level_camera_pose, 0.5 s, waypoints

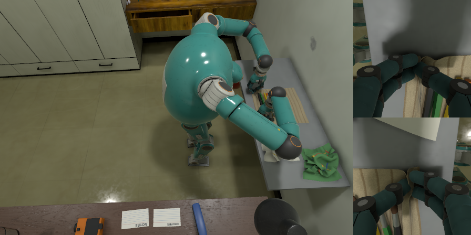R 440 994 591, 0 100 0, -100 0 -2, 0, tips 0 -9 145, 12 4 146, -12 5 146. L 435 993 806, 0 100 -2, 100 0 3, 0, tips 0 10 145, 12 -1 145, -12 -3 147. Base. Camera 1840, -4 85 53, 100 5 0
R610748398500600500400500498000t500500500i500500500m500500500 L609748451500600498600500503000t500500500i500500500m500500500 B500500500

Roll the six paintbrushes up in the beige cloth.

R610749398499600500400499498000t500522488i500484492m500485492 L609749452499600499600501503000t500479488i500512493m500518491
